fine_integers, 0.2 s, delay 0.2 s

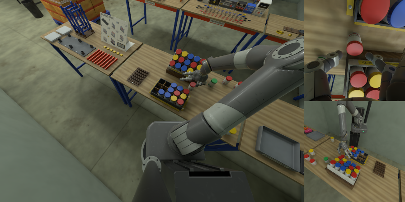R 565 -232 115, 25 -8 -97, 46 89 4, 62, tips 0 -44 176, 30 125 157, 0 41 178, -30 125 157. Base. Camera 3 157 857, 45 0 -89, 0 -100 0
56495,-23227,11529,6827,27983,-273,6214,0,-4422,17556,3034,12463,15689,0,4122,17761,-3034,12489,15686,0,0,0

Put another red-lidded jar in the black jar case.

56664,-23168,10874,6710,28003,-264,6292,0,-4510,17560,3034,12471,15681,0,4156,17766,-3034,12513,15680,5,-5,2
